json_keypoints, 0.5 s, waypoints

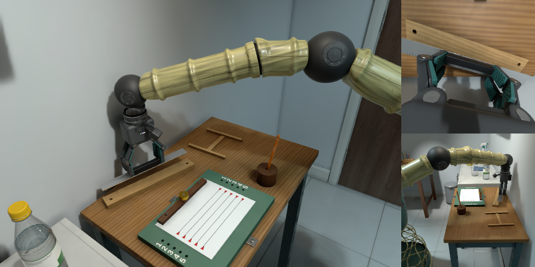R 899 230 841, 0 0 -100, 23 97 0, 89. Base. Camera 308 639 1375, 56 -63 -53, -77 -64 -4
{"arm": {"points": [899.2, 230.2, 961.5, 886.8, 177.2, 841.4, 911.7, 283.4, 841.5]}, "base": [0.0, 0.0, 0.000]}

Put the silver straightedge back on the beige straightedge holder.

{"arm": {"points": [881.2, 233.8, 951.9, 869.8, 185.6, 831.9, 892.5, 282.3, 832.0]}, "base": [-0.1, 0.0, 0.000]}
